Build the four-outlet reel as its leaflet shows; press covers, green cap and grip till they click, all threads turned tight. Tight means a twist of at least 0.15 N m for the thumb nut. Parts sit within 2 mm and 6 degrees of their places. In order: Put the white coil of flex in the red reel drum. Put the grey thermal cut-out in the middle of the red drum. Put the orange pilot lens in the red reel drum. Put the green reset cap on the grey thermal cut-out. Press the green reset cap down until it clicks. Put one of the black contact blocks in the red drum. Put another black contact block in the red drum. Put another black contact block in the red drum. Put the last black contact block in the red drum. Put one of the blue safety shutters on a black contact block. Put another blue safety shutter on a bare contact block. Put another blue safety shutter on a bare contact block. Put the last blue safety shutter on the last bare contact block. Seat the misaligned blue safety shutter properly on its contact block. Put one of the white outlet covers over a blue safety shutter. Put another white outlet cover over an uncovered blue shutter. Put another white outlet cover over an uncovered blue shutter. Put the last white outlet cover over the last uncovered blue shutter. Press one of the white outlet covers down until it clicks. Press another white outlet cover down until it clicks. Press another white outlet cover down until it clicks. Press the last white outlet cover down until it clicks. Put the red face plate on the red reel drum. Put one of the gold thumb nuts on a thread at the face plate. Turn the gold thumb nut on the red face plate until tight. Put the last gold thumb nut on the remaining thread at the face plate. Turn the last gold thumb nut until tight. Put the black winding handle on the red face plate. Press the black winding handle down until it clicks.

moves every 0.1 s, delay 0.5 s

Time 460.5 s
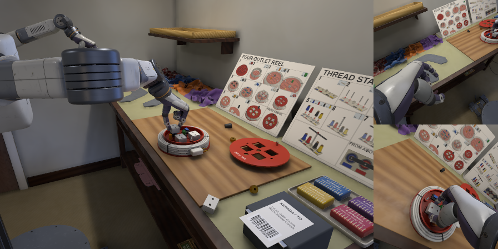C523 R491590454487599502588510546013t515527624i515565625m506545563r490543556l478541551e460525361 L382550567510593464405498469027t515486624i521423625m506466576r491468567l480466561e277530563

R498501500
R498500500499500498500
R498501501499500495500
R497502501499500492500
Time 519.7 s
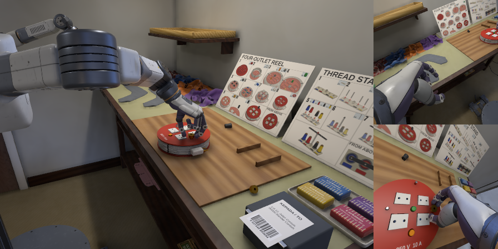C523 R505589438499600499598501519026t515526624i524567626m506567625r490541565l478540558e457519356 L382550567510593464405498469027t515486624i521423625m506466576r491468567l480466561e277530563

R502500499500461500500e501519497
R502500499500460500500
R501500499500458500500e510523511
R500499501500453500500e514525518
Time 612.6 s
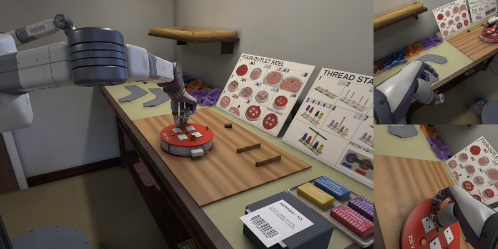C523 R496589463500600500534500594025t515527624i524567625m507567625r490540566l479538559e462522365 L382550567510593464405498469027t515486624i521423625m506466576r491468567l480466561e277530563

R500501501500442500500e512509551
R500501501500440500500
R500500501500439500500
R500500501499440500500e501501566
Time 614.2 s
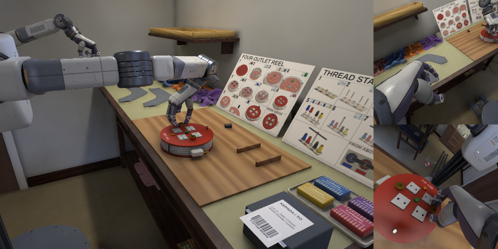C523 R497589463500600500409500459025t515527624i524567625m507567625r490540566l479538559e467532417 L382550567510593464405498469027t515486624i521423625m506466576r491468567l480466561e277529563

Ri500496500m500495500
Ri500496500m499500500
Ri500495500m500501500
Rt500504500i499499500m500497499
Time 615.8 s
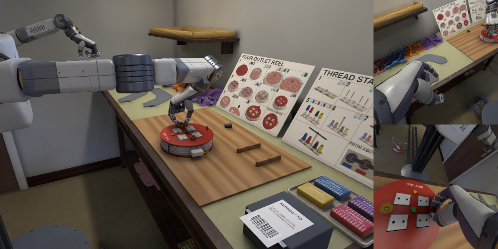C523 R497589463501600499405501530014t515531624i524559625m506560626r490540560l479540554e469532400 L382550567510593464405498469027t515486624i521423625m506466576r491468567l480466561e277530563

R500500499501552499500
R500500500501546499500e489472478
R500501499500540499500m499491496r500502499
R500501499500535500500
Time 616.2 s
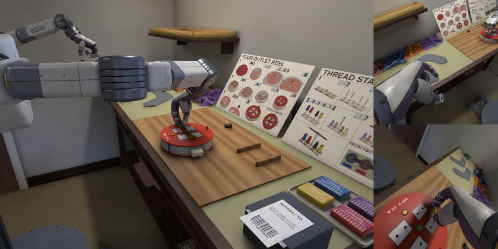C523 R497589463500600499456501590014t515531624i524559625m507560626r490541557l478541552e466530377 L382550567510593464405498469027t515486624i521423625m506466576r491468567l480466561e277530563

R499501499500534500500t501510497i499495498e496481501
R499501499499534500500t501512496e498491500
R499501499499535500500e501503500
R500501499499536500500t502511497e504513502
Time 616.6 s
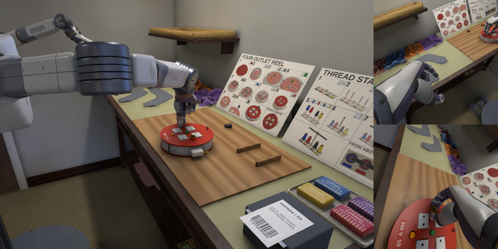C523 R497589463499600500518500598014t515531624i524559625m507561626r490542556l478541551e462520367 L382550567510593464405498469027t515486624i521423625m506466576r491468567l480466561e277530563

R500500499500543499500m500490496e507519509
R500500500499551499500
R500500500499557500500
R500500500499560500500
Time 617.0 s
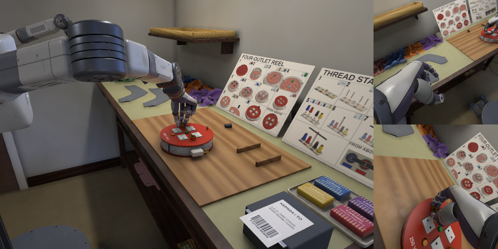C523 R496589463499600500559501581014t514532624i524559625m506561626r490543556l478541551e461516367 L383550568510593464405498469027t515486624i521423625m506466576r491468567l480466561e277530563

R499500500499561500500e509495554
R499500500499561500500e506493559
R499500500498561500500
R499500500498561500500e501504554
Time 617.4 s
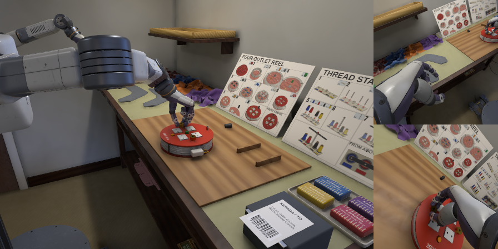C523 R497589463499600501596501529014t515531624i524559625m507561626r490543556l478541551e465521375 L382550567510593464405498469027t515486624i521423625m506466576r491468567l480466561e277530563

R499501500498561500500e498505550
R499501500499561501500e494496549
R499500500499561501500e492495545
R499500501499560500500e491498538
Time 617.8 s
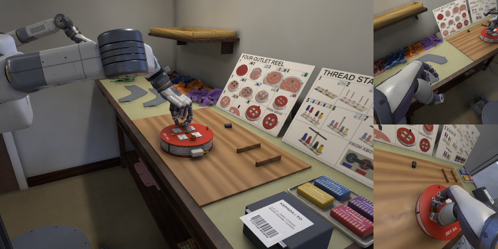C523 R497589463500600502587501451014t515531624i524559625m507560626r490543556l478541551e467519395 L383550567510593464405498469027t515486624i521423625m506466576r491468567l480466561e277530563

R499500501499542500500
R499500501500521500500
hold
hold
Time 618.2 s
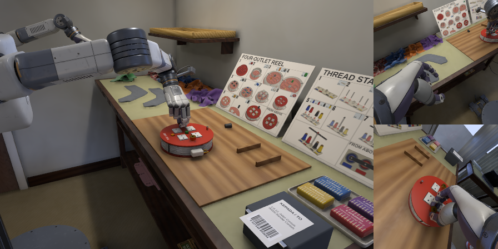C523 R497589463500600501524501403014t515531624i524559625m507560625r490543556l478541551e466519413 L382550567510593464405498469027t515486624i521423625m506466576r491468567l480466561e277530563

hold
R500500501500502500500t500507498i499497499m499494497
R500500501500505500500t500501500i500499500m500499500e498497504
R500500501500501500500t500498500i500502500m500502500e498495504
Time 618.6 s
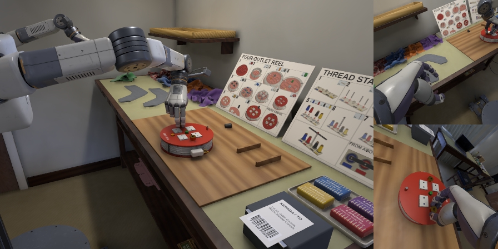C523 R497589463501600500485500401014t515531624i524559625m507560625r490543556l478541551e465520419 L382550567510593464405498469027t515486624i521423625m506466576r491468567l480466561e277530563

R500500501500492500500t500496500i500504500m500504500e498491501
R499500500500472500500t500495500i500504500m500504500
R500499500500454500500t500497500i500503500m500503500e500480482
R500499499500442500500t500499500
R500499500500440500500i500502500m500503500r500499502l500499501
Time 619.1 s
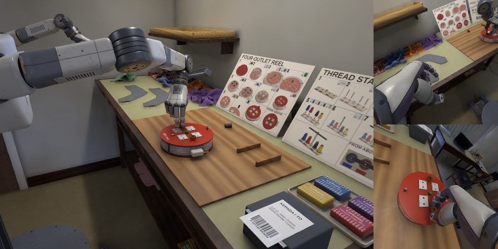C523 R497589463501600500481500402015t515530624i524560625m506561626r490543556l478541551e464519420 L382550567510593464405498469027t515486624i521423625m506466576r491468567l480466561e277530563

R500499500500440500500i500502500r500496503l500499504
R500499500500440500500r500499505l500499503
R499499499500440500500i499502500m500500499r500499504l501499506
R499499499500440500500r500501505l501499504
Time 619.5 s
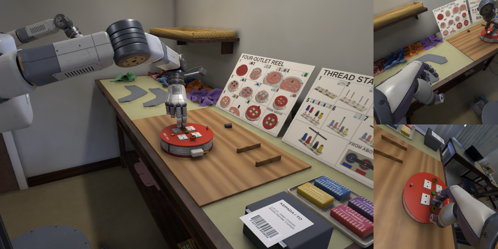C523 R497589463500600500524500403024t515526624i524564625m506565626r490543556l478541551e464513414 L382550568510593464405498469027t515486624i521423625m506466576r491468567l480466561e277530563

R499499499500440500500r500499505l501499504e499515439
R500500499500441500500r500499504
R501500499501443500500r500500502
R501500500501446500500r500500501l500500501e492510459
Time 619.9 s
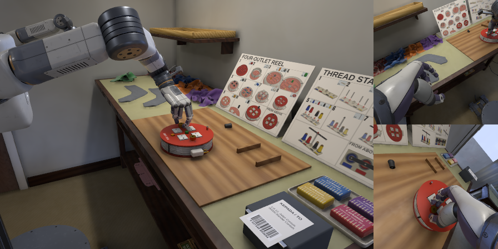C523 R497589464500600500587500450026t515526624i524566625m506568626r490541560l478540554e465509397 L382550568510593464405498469027t515486624i521423625m506466576r491468567l480466561e277530563

R501500500501452501500
R501500500500458501500
R502500499500462500500
R502500500501464500500e500517491
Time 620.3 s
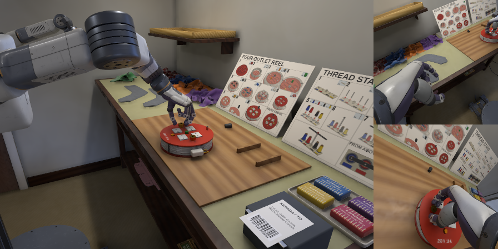C523 R496589463499600499596501528026t515526624i523567625m506567625r490540565l479539559e463514375 L382550567510593464405498469027t515486624i521423625m506466576r491468567l480466561e277530563

R502500500501463500500e502525493
R501500500501462500500e505535499
R501500499500460500500
R500501499500456500500
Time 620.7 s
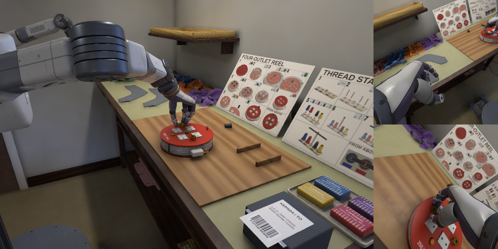C523 R496589463499600499561501580026t515526624i523567625m506567625r490540566l479539560e462517367 L382550567510593464405498469027t515486624i521423625m506466576r491468567l480466561e277530563

R500500500500452500500
R500501501500447500500
R500501501500442500500e512510551
R500501501500440500500
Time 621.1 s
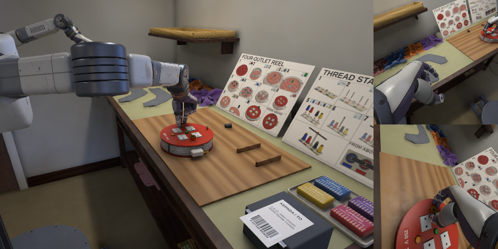C523 R497589463500600500516500599026t515526624i523567625m506567625r490540566l479539560e463528366 L382550567510593464405498469027t515486624i521423625m506466576r491468567l480466561e277530563

R501500500500439500500
R500500500499439500500e502501566
R500501500499439499500
R500501501499439499500e493494560
